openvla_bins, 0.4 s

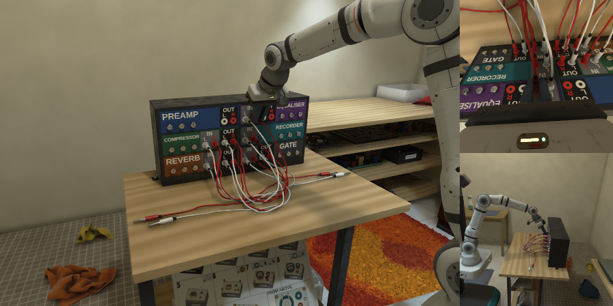R 90 -111 927, -19 62 76, -93 13 -34, 11. Base. Camera 422, -1 -94 -35

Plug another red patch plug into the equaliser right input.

124 125 137 128 128 128 0 128 128 128
